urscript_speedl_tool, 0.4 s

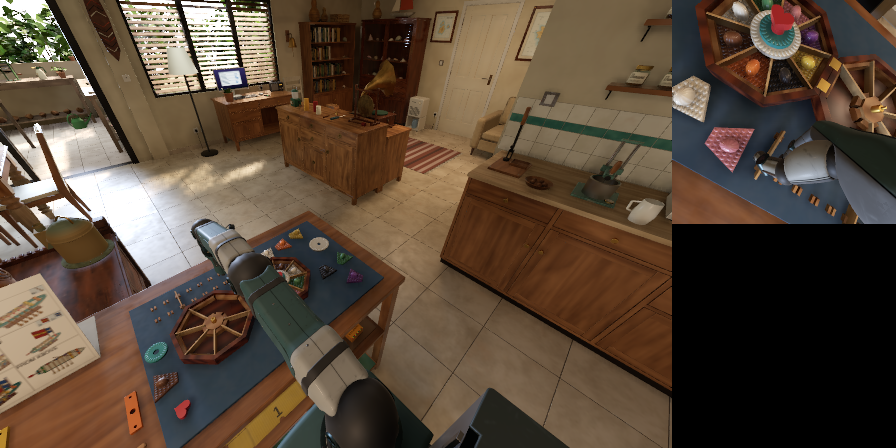R -450 737 675, -38 73 57, 39 68 -62, 0, tips 51 44 117, 20 45 120, 5 40 64. Base. Camera 1650, 0 61 79, 100 0 0

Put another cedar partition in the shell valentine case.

speedl(in_tool([0.002, 0.046, 0.047, 0.00, 0.00, 0.00]), a=5)
rq_move(255)
set_thumb([0.000, 0.000, 0.000])
set_index([0.000, 0.000, 0.000])
set_middle([0.000, 0.000, 0.000])
set_base([0.000, 0.000, 0.000])
